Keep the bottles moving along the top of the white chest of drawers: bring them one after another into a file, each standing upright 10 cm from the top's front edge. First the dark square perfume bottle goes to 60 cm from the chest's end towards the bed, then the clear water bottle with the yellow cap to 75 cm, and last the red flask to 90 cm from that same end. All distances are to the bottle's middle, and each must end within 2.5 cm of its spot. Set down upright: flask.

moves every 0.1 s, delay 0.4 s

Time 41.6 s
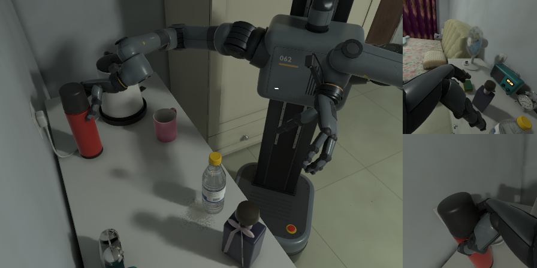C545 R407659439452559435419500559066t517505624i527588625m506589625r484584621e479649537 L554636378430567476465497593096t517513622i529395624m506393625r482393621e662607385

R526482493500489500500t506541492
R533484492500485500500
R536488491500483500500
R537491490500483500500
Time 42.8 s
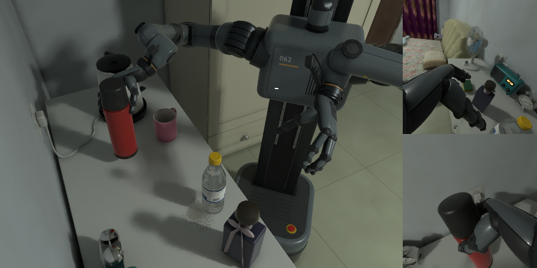C545 R441648429491559420401500511065t516506624i527587625m506589625r484584621e489651546 L554636377430567476465497593096t517513622i529395624m506393625r482393621e662607385

R537502489500483500500
R536503489499483500500
R536503489499483500500e500499501
R537504489500483500500e496496499
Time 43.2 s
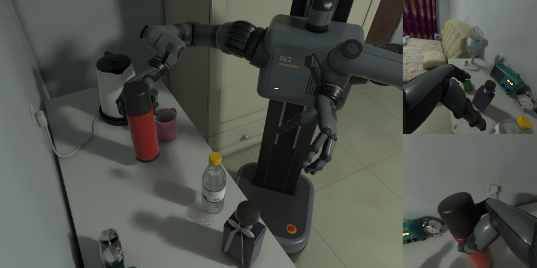C545 R458648425512559420401500485065t517506624i527587625m506588625r484583621e492651549 L554636377430567476465497593096t517513622i529395624m506393625r482393621e662607385

R536505489500483500500
R533506490500484499500
R529505491500487499500
R522504493500490500500
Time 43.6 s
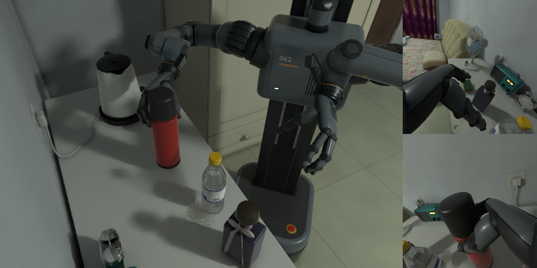C545 R475650420532559426408499460065t517506624i527587625m506588625r484583621e493652549 L554636377430567476465497593096t517513622i529395624m506393625r482393621e662607385

R514503496500493500500
R507501499
R502499500
hold
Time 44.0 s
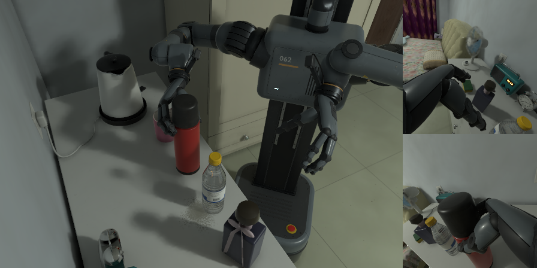C545 R489652416548559435419500441065t517506624i527587625m506588625r484583621e490651547 L554636377430567476465497593096t517513622i529395624m506393625r482393621e662607385

hold
hold
hold
hold
